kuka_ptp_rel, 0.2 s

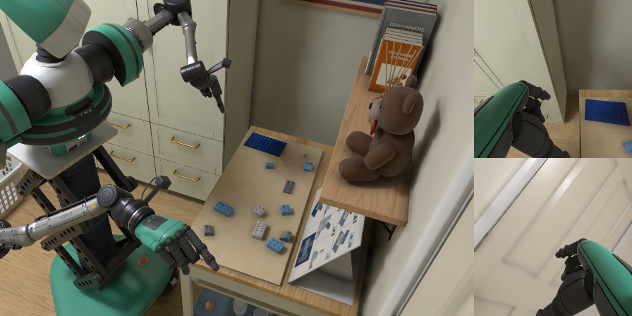R joints 50 41 -37 102 -3 -54 56, 680 -234 398, 75 -9 -66, 65 -8 75, 72, tips 15 -12 123, 15 106 124, 6 44 75, -10 40 66, -21 39 60. L joints 11 104 -12 142 -108 113 3, 291 424 289, 33 25 -91, 61 -79 0, 72, tips 15 12 123, 15 -106 124, 6 -44 75, -10 -40 66, -21 -39 60. Torso joints 306. Base. Camera 953 -589 1057, -38 66 -65, 85 53 5

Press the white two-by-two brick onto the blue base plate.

R: PTP_REL {A1 3.91, A2 1.58, A3 -2.85, A4 -0.94, A5 6.57, A6 -7.24, A7 13.87}
R: GRIP(71.7)
L: PTP_REL {A1 0.25, A2 0.11, A3 0.10, A4 0.04, A5 0.25, A6 0.10, A7 -0.07}
L: GRIP(71.6)
SET_torso({t1 -1.3})
